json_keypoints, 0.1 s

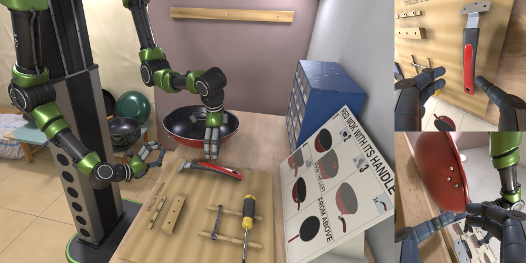R 321 -44 922, 57 71 41, -11 -42 90, 16, tips 0 -17 129, 12 17 131, -12 16 131. L 529 -79 973, 14 -41 -90, 0 91 -41, 51, tips 0 35 145, 12 -34 147, -12 -33 147. Base. Camera 699 -742 1439, -29 82 -49, 94 34 2
{"right": {"points": [252.3, -129.1, 873.4, 323.2, -36.1, 905.9, 319.0, -51.6, 938.7], "thumb": [0.0, -17.3, 129.4], "index": [11.5, 16.5, 130.9], "middle": [-11.5, 16.0, 131.0]}, "left": {"points": [512.0, -30.2, 1081.5, 529.2, -47.3, 958.8, 528.9, -111.7, 988.1], "thumb": [0.0, 34.5, 145.4], "index": [11.5, -33.7, 146.9], "middle": [-11.5, -33.0, 147.0]}, "base": [0.0, 0.0, 0.000]}

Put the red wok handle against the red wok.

{"right": {"points": [252.2, -129.1, 873.4, 323.1, -36.0, 905.8, 318.9, -51.6, 938.8], "thumb": [0.0, -17.4, 129.3], "index": [11.5, 16.6, 130.8], "middle": [-11.5, 15.9, 131.1]}, "left": {"points": [518.3, -33.6, 1070.3, 528.9, -48.5, 946.9, 531.0, -110.9, 973.3], "thumb": [0.0, 30.9, 144.9], "index": [11.5, -30.2, 146.4], "middle": [-11.5, -29.5, 146.4]}}
